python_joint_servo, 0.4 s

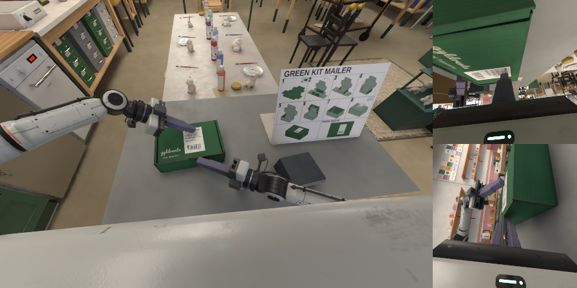R joints 10 44 -62 113 24 5 -85, 371 28 78, 47 87 -12, -6 -11 -99, 6. L joints 68 45 -86 88 120 -46 -65, 508 59 100, 7 -77 -63, 100 9 0, 0. Torso joints 393. Base. Head -5 57. Camera 139 -6 549, 54 -5 -84, -9 -100 0
right.servo_j([0.176, 0.776, -1.083, 1.976, 0.415, 0.088, -1.478])
right.gripper.move(0.006)
left.servo_j([1.182, 0.787, -1.492, 1.534, 2.096, -0.794, -1.130])
left.gripper.move(0.000)
torso.move(0.393)
base.move(0.000, 0.000, 0.000)
head.move(-0.089, 0.996)

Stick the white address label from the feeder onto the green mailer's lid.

right.servo_j([0.178, 0.776, -1.083, 1.976, 0.416, 0.086, -1.477])
right.gripper.move(0.008)
left.servo_j([1.164, 0.863, -1.527, 1.700, 2.014, -0.720, -1.034])
